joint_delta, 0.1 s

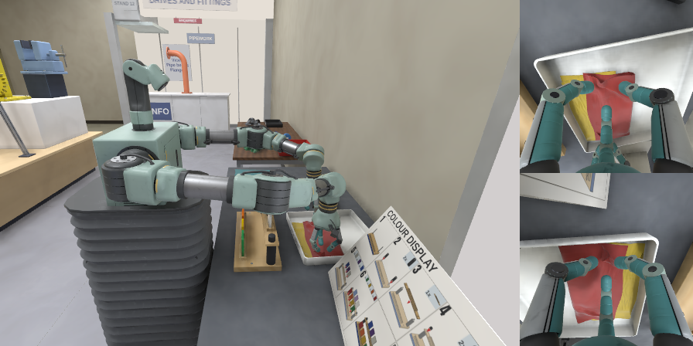R joints 89 15 -104 60 -112 91 49, 622 -115 49, 0 0 -100, -85 53 0, 28, tips 0 -23 146, 19 11 146, -19 11 146. L joints 89 13 -97 59 -120 94 41, 646 88 84, 11 0 -99, 92 38 10, 42, tips 0 29 147, 26 -15 147, -25 -14 147. Torso joints 340. Base. Camera 332 -832 617, 8 93 -37, 100 -8 1

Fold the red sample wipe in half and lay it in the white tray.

R485500500496497488504501t500499500i501501500m499500500 L500500500500500500500501t500500500i501500501m500500500 B500500500
